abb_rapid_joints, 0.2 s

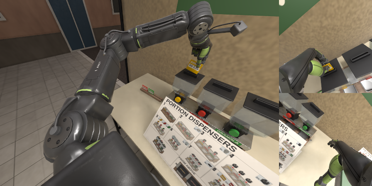R joints 117 88 -83 141 88 -88 53, 330 -298 329, 0 1 -100, 100 1 0, 96, tips 15 -26 115, 21 120 115, 4 120 116, -13 121 113, -28 116 93. L joints 112 41 -86 92 74 -77 56, 585 172 406, 13 -9 -99, -99 -4 -13, 0, tips 14 -40 124, 23 -53 126, 5 -54 125, -10 -43 56, -22 -42 51. Torso joints 401. Base. Head 47 43. Camera 79 60 615, 50 53 -68, 73 -68 0
T_ROB_R: MoveAbsJ [117.2,88.0,-82.8,140.9,88.1,-88.3,52.8], vmax, fine, tool0;
T_ROB_R: g_MoveTo 96.0;
T_ROB_R: Set_thumb [15.1,-26.1,114.9];
T_ROB_R: Set_index [20.8,119.8,115.0];
T_ROB_R: Set_middle [3.5,120.1,116.2];
T_ROB_R: Set_ring [-12.9,120.9,112.8];
T_ROB_R: Set_little [-27.8,116.1,93.2];
T_ROB_L: MoveAbsJ [111.7,41.2,-86.3,91.6,74.0,-77.2,56.3], vmax, fine, tool0;
T_ROB_L: g_MoveTo 0.0;
T_ROB_L: Set_thumb [14.2,-39.5,123.8];
T_ROB_L: Set_index [23.0,-52.8,125.8];
T_ROB_L: Set_middle [5.5,-53.7,124.8];
T_ROB_L: Set_ring [-10.1,-43.3,55.6];
T_ROB_L: Set_little [-22.1,-42.4,50.7];
Set_torso [400.7];
Set_base [0.0,0.0,0.0];
Set_head [46.9,43.0];

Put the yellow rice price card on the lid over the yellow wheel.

T_ROB_R: Set_index [20.8,119.6,115.1];
T_ROB_R: Set_middle [3.5,120.0,116.2];
T_ROB_R: Set_ring [-12.8,120.9,112.7];
T_ROB_R: Set_little [-28.7,117.8,91.5];
T_ROB_L: MoveAbsJ [111.5,41.3,-86.2,91.5,74.4,-77.2,56.1], vmax, fine, tool0;
T_ROB_L: Set_thumb [16.8,-56.3,117.1];
T_ROB_L: Set_index [20.8,-42.2,121.6];
T_ROB_L: Set_middle [5.2,-45.8,120.9];
T_ROB_L: Set_ring [-10.4,-42.7,55.7];
T_ROB_L: Set_little [-21.5,-41.9,51.1];
Set_base [0.0,0.1,0.0];
